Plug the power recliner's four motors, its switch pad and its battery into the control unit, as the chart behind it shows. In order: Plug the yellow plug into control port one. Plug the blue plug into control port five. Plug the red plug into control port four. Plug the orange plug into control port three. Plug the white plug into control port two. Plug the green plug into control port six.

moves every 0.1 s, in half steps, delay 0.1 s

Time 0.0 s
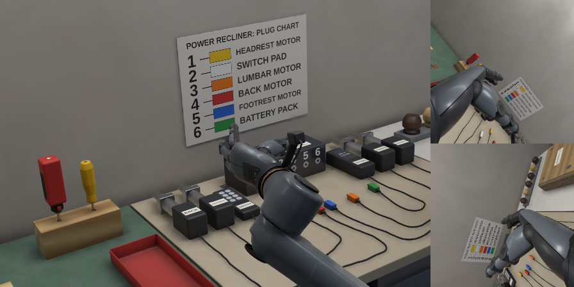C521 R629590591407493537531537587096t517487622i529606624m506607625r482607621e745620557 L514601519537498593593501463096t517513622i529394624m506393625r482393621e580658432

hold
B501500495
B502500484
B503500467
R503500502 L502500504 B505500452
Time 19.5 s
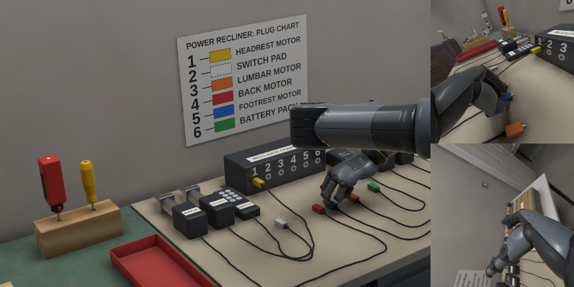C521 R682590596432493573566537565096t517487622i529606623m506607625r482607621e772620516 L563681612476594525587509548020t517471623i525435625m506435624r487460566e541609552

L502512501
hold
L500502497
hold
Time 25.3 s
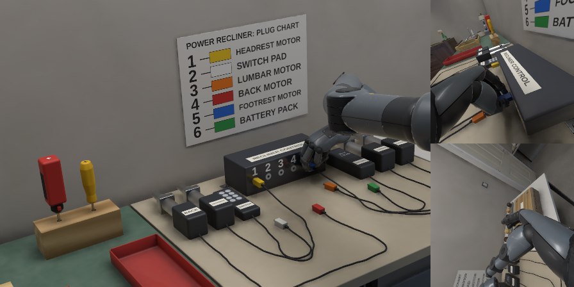C521 R682590596432493573566537565096t517487622i529606623m506607625r482607621e772620516 L554674654474593526584509553010t517466623i525440625m506440624r486457556e563610574

hold
L501498498500500500500
hold
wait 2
L500498500500500500500
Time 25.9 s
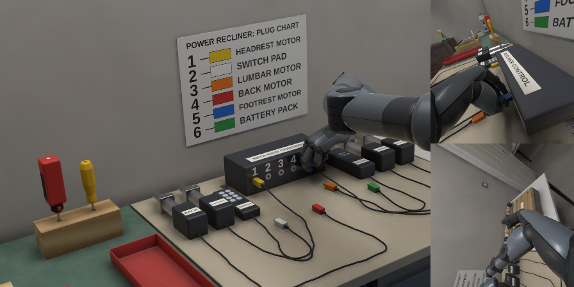C521 R682590596432493573566537565096t517487622i529606623m506607625r482607621e772620516 L554674654474593526584509553010t517466623i525440625m506440624r486457556e563610574

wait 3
Lt505472488i499517493m500513494
Lt501491498i500505499m500504499
Lt500501500i500499500m500499500
Lt500501500i500499500m500499500
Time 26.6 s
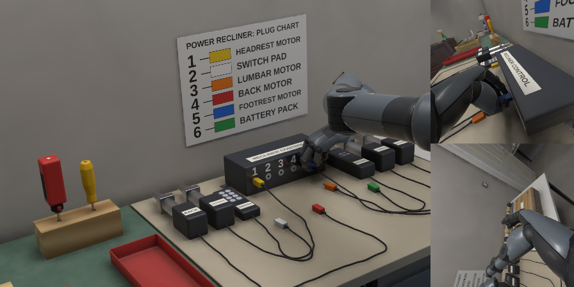C521 R682590596432493573566537565096t517487622i529606623m506607625r482607621e772620516 L554674654474593526584509553012t516468623i525440625m506439624r486457556e563610574

Lt500501499i500498499m500498499
Lt500501500i500498500m500498500
Lt500502500i500497500m500497500
L501500498t500502500i500498500m500499500
L501498496m500501500
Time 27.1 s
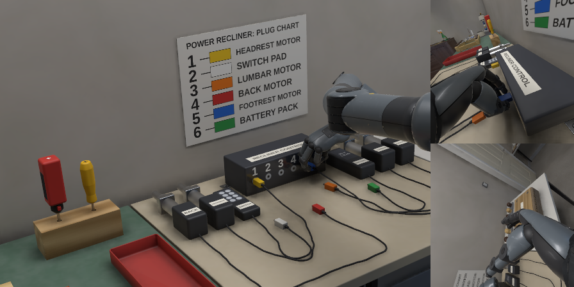C521 R682590596432493573566537565096t517487622i529606623m506607625r482607621e772620516 L554674654474593526584509553017t516470623i525437625m506436624r486457556e563610574

L504490488498500499500i500499500m500501500r500501504
L506480477r500503506
L506472453m500499501r500501505
L506470429502500501500t501500501r500501505
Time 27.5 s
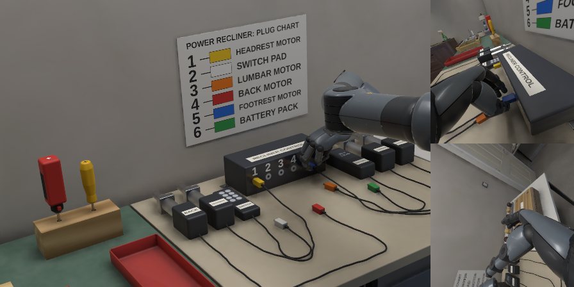C521 R682590596432493573566537565096t517487622i529606623m506607625r482607621e772620516 L555671651474593526584509553019t516471623i525435625m506437624r487459561e558608570

L505476410503502502500r500501505
L504486400502504501500
L502494396500504503500
L502500394502504504500r500500501
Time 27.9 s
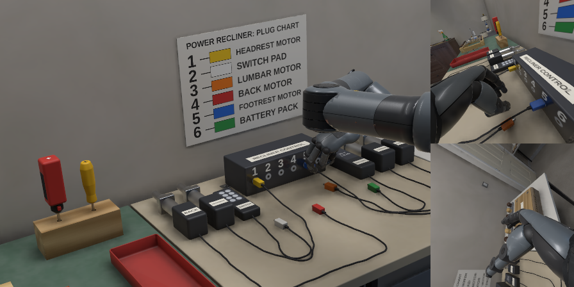C521 R682590596432493573566537565096t517487622i529606623m506607625r482607621e772620516 L556667631474592529585508551020t517471624i525435625m506436625r487460566e544601558

L501508395503504502500
L499514397502504501500
L500520407
L499526421500502500500
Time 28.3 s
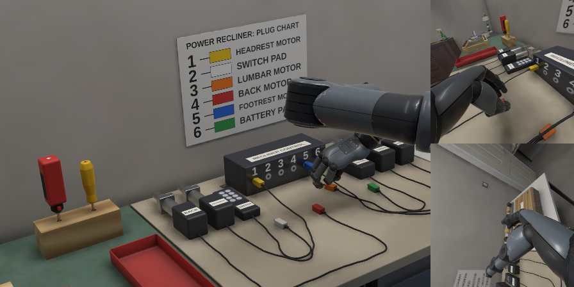C521 R682590596432493573566537565096t517487622i529606623m506607625r482607621e772620516 L556668611473591532587508549020t517471624i525435625m506436625r487460567e538595548

L500526448
L500522473499500502500
L501514488
L501508496
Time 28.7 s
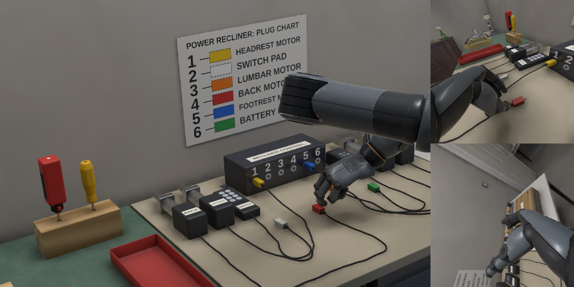C521 R682590596432493573566537565096t517487622i529606623m506607625r482607621e772620516 L556673599473591533587509548020t517471624i525435625m506436625r487460567e536592543

hold
hold
L499500502
L496504509497500498500t500501500i500498500m500498500
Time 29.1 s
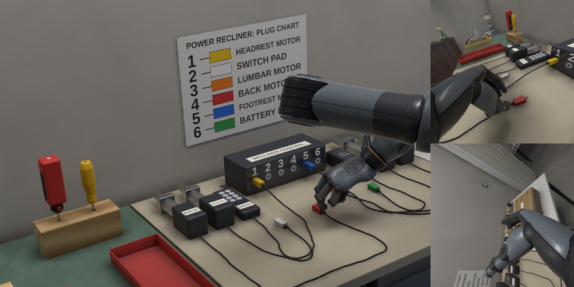C521 R682590596432493573566537565096t517487622i529606623m506607625r482607621e772620516 L556674598473591532587509548020t517471624i525435625m506436625r487460567e536593544

L490508517495498497500
L486516527492498494500i500499500
L483522532490500493500
L484526526493500495500
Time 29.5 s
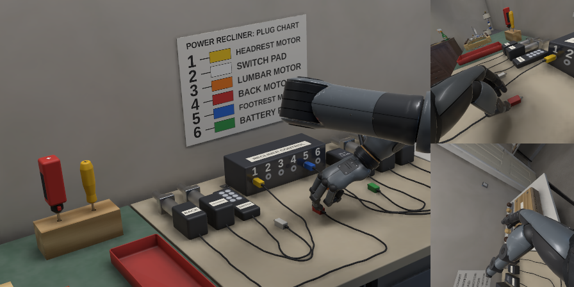C521 R682590596432493573566537565096t517487622i529606623m506607625r482607621e772620516 L553678603476593526587509548022t517472624i525434625m506434625r487460567e537595545

L490526517
L496520509500500500500
L498512503
L499504502
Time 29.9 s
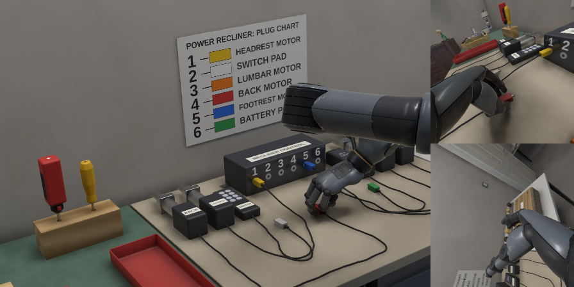C521 R682590596432493573566537565096t517487622i529606623m506607625r482607621e772620516 L552682606477594525587509548022t517472624i525434625m506434625r487460567e537598547

hold
Lt500501500
hold
Lt500496500i500503500m500503500
Lt500495500i499506500m500505500
Lt500494500m500505500
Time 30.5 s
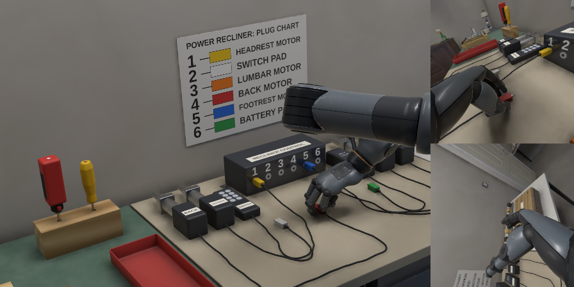C521 R682590596432493573566537565096t517487622i529606623m506607625r482607621e772620516 L552682606477594525587509548017t517470624i525436625m506436625r487460567e537598547

Lt500495500i499506500m500505500
L500502500t500500499i500501500m500505500
Lt500498499i500503499m500501499
Lt502482494i499510496m500507496r500500499
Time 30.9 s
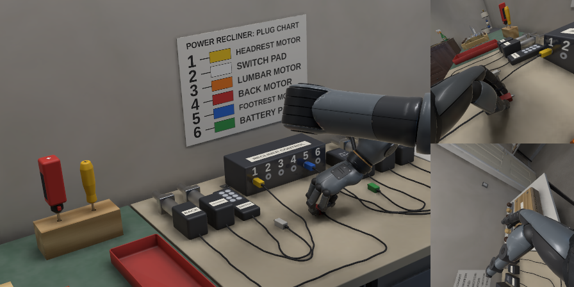C521 R682590596432493573566537565096t517487622i529606623m506607625r482607621e772620516 L552682606476594525587509548014t517469624i525439625m506439625r487460567e537598547

Lt504466486i499517493m500514493r500500497
L500500500t506457477i498522490m500519490
L500488500t507459478r500500497
L501474506t506465483i498519492m500516492r500500497
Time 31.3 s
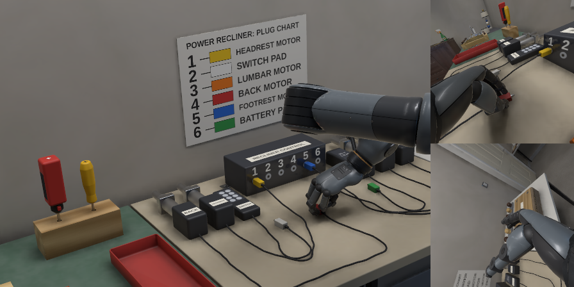C521 R682590596432493573566537565096t517487622i529606623m506607625r482607621e772620516 L552682606477594525587509548010t516466623i525440625m506439624r487460564e537598547

L503454520t505471487i499516494m500514494r500500497
L503444537r500500497
L503450561502498501500r500500497
L506466582
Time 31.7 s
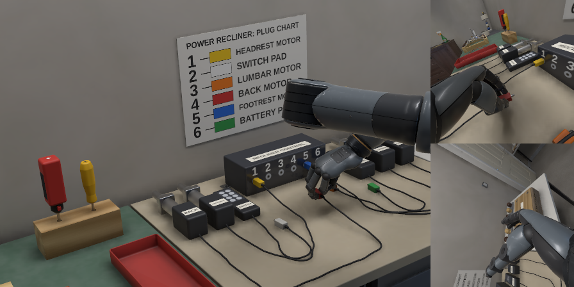C521 R682590595432493573566537565096t517487622i529606623m506607625r482607621e772620516 L552671614476594526587509549010t516466623i525440625m506439624r487460560e539597549

L503494593502500501500t506468486i499518493m500515493r500499498
L498514594502500501500t507465483i498520492m500517492
L488524582t507461480i498522491m500519491r500499499
L483524566t507460478i498523490m500519490r500499499
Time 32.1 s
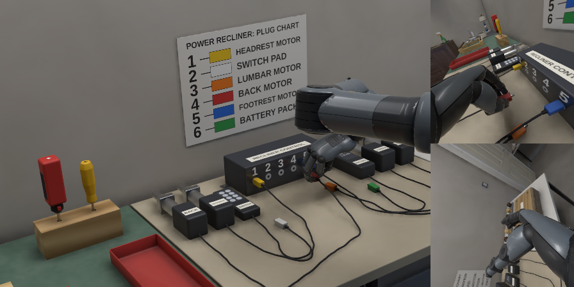C521 R683590596432493573566537565096t517487622i529606623m506607625r482607621e772620516 L552672634476594525586509550010t516466623i525440625m506440624r487459558e546604560

L483516545r500499499
L486508527r500499499
L491502513
L495500507503500500500t507465484i498520492m500516492r500499499
